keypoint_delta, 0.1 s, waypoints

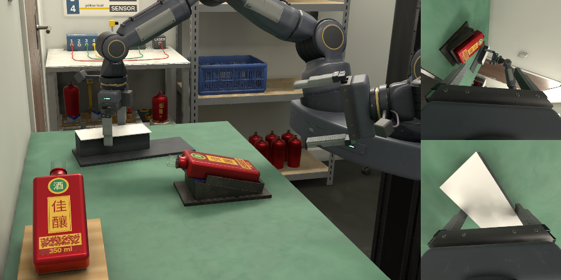R -237 418 1286, -1 100 0, 12 0 99, 110. L 191 270 974, -91 24 35, -29 -95 -8, 110. Base. Camera 1291, 1 32 95, 100 -2 0

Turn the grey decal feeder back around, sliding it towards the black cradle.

R501498506469500508530499493 L500500499501500502501500502 B501500500
